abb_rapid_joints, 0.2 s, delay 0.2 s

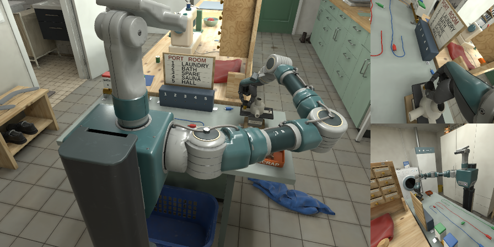R joints 84 62 -74 86 103 -67 -28, 596 -268 1006, 0 1 -100, 66 75 1, 11, tips 15 27 124, 16 63 124, 6 43 71, -10 40 63, -21 39 58. Torso joints 660. Base. Camera -380 -223 1558, 80 18 -58, 22 -97 0
MoveAbsJ [84.2,62.2,-74.3,85.7,103.3,-66.7,-28.3], vmax, fine, tool0;
g_MoveTo 11.0;
Set_thumb [15.5,27.4,124.1];
Set_index [15.9,63.3,124.4];
Set_middle [6.4,43.5,71.3];
Set_ring [-10.1,40.1,63.4];
Set_little [-21.3,39.0,57.8];
Set_torso [660.2];
Set_base [0.0,0.0,0.0];

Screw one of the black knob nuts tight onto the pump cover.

MoveAbsJ [89.9,65.0,-82.3,101.4,72.3,-65.2,32.7], vmax, fine, tool0;
g_MoveTo 0.0;
Set_thumb [17.4,48.7,117.7];
Set_index [18.3,45.8,118.1];
Set_middle [6.3,43.1,66.8];
Set_ring [-9.9,39.8,59.3];
Set_little [-20.8,39.1,53.9];
Set_torso [659.1];
Set_base [0.1,0.1,0.0];
